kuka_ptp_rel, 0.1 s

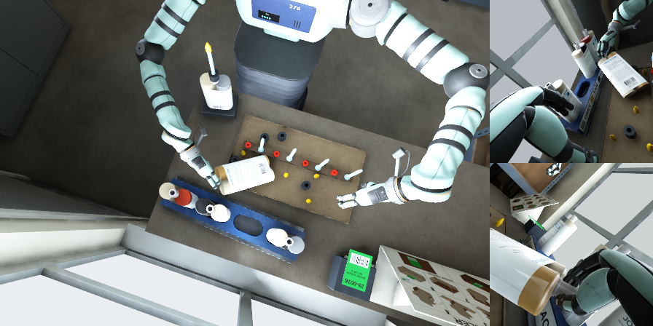R joints 55 40 -48 81 93 -28 -18, 622 -51 111, 29 43 -85, 53 67 52, 15, tips 13 25 104, 18 53 105, 4 52 105. L joints 77 83 -60 81 146 -79 -5, 549 341 272, -14 -15 -98, -73 68 0, 65, tips 12 -1 104, 18 -79 105, 4 -78 105. Torso joints 229. Base. Camera 721 90 1061, -20 -7 -98, -31 95 0

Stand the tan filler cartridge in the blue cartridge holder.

R: GRIP(0.5)
L: GRIP(65.4)
